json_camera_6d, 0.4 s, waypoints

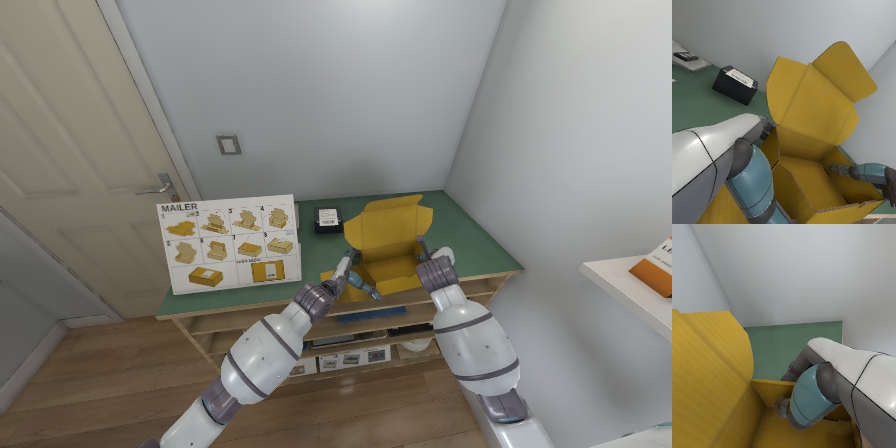R 321 119 830, -23 12 97, 96 -17 25, 3, tips 23 46 152, 29 70 155, 6 70 154. L 124 170 776, 90 20 39, 19 62 -76, 119, tips 22 40 134, 30 -155 135, 5 -156 136. Base. Camera 1530, 0 -78 -62
{"right": {"position": [0.321, 0.119, 0.830], "rotation": [-0.190, -0.979, 0.079, 0.955, -0.166, 0.245], "gripper": 0.003, "thumb": [0.023, 0.046, 0.152], "index": [0.029, 0.070, 0.155], "middle": [0.006, 0.070, 0.154]}, "left": {"position": [0.124, 0.170, 0.776], "rotation": [0.394, -0.759, -0.519, 0.189, 0.619, -0.762], "gripper": 0.119, "thumb": [0.022, 0.040, 0.134], "index": [0.030, -0.155, 0.135], "middle": [0.005, -0.156, 0.136]}, "base": [0.000, 0.000, 0.000]}

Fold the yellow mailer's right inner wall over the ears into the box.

{"right": {"position": [0.321, 0.120, 0.830], "rotation": [-0.188, -0.979, 0.079, 0.955, -0.164, 0.247], "gripper": 0.000, "thumb": [0.026, 0.070, 0.143], "index": [0.029, 0.052, 0.148], "middle": [0.007, 0.061, 0.150]}, "left": {"position": [0.125, 0.170, 0.773], "rotation": [0.392, -0.770, -0.504, 0.215, 0.609, -0.763], "gripper": 0.119, "thumb": [0.022, 0.038, 0.134], "index": [0.030, -0.154, 0.135], "middle": [0.005, -0.156, 0.136]}, "base": [0.000, 0.000, 0.000]}
